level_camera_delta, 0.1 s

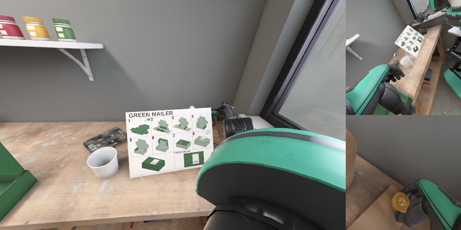R 327 496 751, 0 100 1, -3 -1 100, 50, tips 16 21 124, 21 90 128, 4 82 126, -12 84 122, -27 86 110. L -537 192 -7, 15 99 6, -59 14 -80, 76, tips 15 -1 125, 21 -92 126, 4 -92 125, -13 -93 122, -28 -94 108. Base. Head -48 28. Camera 524, 2 50 87, 100 -4 0

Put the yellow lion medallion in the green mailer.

R501497494499497500485t499513497i500501501m501486497r500500500l500500500 L500500500500500500499t500500500i500500500m500500500r500500500l500501500 B500500500
